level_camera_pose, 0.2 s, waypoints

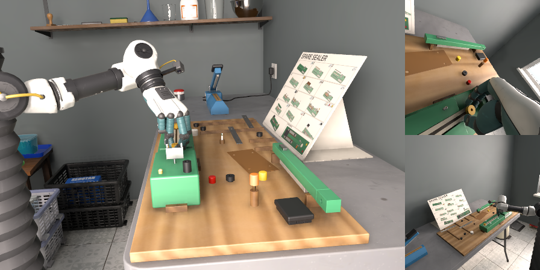R -72 227 748, 0 100 1, 66 1 -75, 16, tips 14 29 124, 24 59 126, 6 61 125, -10 42 56, -22 42 51. Base. Camera 315, -1 27 96, 100 5 0
R482557437500600501566501425016t500500500i500500500m500500500r500500500l500500500 B500500500

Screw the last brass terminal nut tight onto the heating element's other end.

R482556437500600500595500468028t501496500i500507500m500508500r500499503l501497504
